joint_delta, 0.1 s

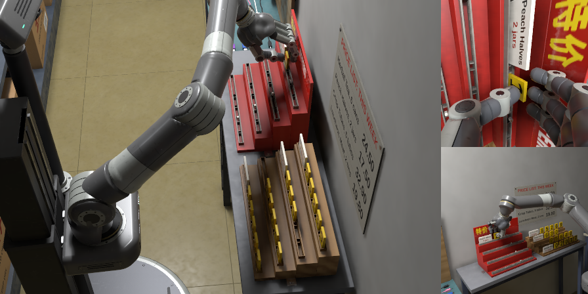R joints 2 48 85 80 -117 104 48, 627 404 197, 59 -1 -81, 81 -4 59, 11, tips 0 -4 172, 30 31 178, 0 30 178, -30 31 178. Torso joints 550. Camera 291 -1091 1448, 7 68 -73, 99 -12 -2

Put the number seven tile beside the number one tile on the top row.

R527477523520515512495501t500500501i500500500m500501501r500500500
